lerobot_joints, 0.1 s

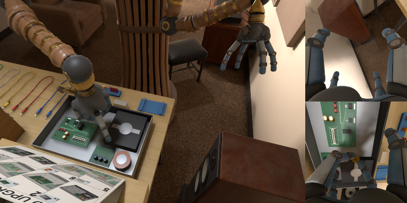R joints 34 64 -96 82 67 -87 -72, 699 -161 120, -10 -6 -99, -53 85 0, 18, tips 0 -19 179, 115 0 177, -1 19 179, -116 0 177. L joints -52 20 107 133 12 -108 36, 503 488 229, 58 -1 -82, -1 -100 0, 195, tips 0 110 179, 110 0 179, 0 -110 179, -110 0 179. Torso joints 505. Base. Camera 1125 76 753, -63 -1 -78, -2 100 0
{"right_j1.pos": 34.5, "right_j2.pos": 64.0, "right_j3.pos": -95.5, "right_j4.pos": 81.6, "right_j5.pos": 66.8, "right_j6.pos": -87.2, "right_j7.pos": -71.6, "right_grip.pos": 9, "right_thumb_x.pos": 0.0, "right_thumb_y.pos": -18.6, "right_thumb_z.pos": 178.8, "right_index_x.pos": 115.5, "right_index_y.pos": -0.1, "right_index_z.pos": 177.3, "right_middle_x.pos": -0.7, "right_middle_y.pos": 19.0, "right_middle_z.pos": 178.6, "right_ring_x.pos": -116.3, "right_ring_y.pos": -0.2, "right_ring_z.pos": 176.8, "left_j1.pos": -52.0, "left_j2.pos": 19.5, "left_j3.pos": 107.4, "left_j4.pos": 133.0, "left_j5.pos": 12.1, "left_j6.pos": -107.8, "left_j7.pos": 35.9, "left_grip.pos": 100, "left_thumb_x.pos": 0.0, "left_thumb_y.pos": 109.7, "left_thumb_z.pos": 178.9, "left_index_x.pos": 109.8, "left_index_y.pos": 0.0, "left_index_z.pos": 178.8, "left_middle_x.pos": 0.0, "left_middle_y.pos": -109.8, "left_middle_z.pos": 178.8, "left_ring_x.pos": -109.8, "left_ring_y.pos": 0.0, "left_ring_z.pos": 178.8, "t1.pos": 505.2, "forward.pos": 0.0, "left.pos": 0.0, "turn_left.pos": 0.0}

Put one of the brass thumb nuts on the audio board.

{"right_j1.pos": 37.6, "right_j2.pos": 63.1, "right_j3.pos": -96.8, "right_j4.pos": 81.2, "right_j5.pos": 65.7, "right_j6.pos": -85.5, "right_j7.pos": -72.4, "right_grip.pos": 2, "right_thumb_x.pos": 0.0, "right_thumb_y.pos": -8.9, "right_thumb_z.pos": 173.9, "right_index_x.pos": 115.1, "right_index_y.pos": -0.1, "right_index_z.pos": 177.4, "right_middle_x.pos": 1.3, "right_middle_y.pos": 5.0, "right_middle_z.pos": 170.6, "right_ring_x.pos": -115.3, "right_ring_y.pos": -0.2, "right_ring_z.pos": 176.8, "left_j1.pos": -52.1, "left_j2.pos": 19.5, "left_j3.pos": 107.4, "left_j4.pos": 132.9, "left_j5.pos": 12.1, "left_j6.pos": -107.7, "left_j7.pos": 35.9, "left_grip.pos": 100, "left_thumb_x.pos": 0.0, "left_thumb_y.pos": 109.7, "left_thumb_z.pos": 178.9, "left_index_x.pos": 109.8, "left_index_y.pos": 0.0, "left_index_z.pos": 178.8, "left_middle_x.pos": 0.0, "left_middle_y.pos": -109.8, "left_middle_z.pos": 178.8, "left_ring_x.pos": -109.8, "left_ring_y.pos": 0.0, "left_ring_z.pos": 178.8, "t1.pos": 505.5, "forward.pos": 0.0, "left.pos": 0.0, "turn_left.pos": 0.0}
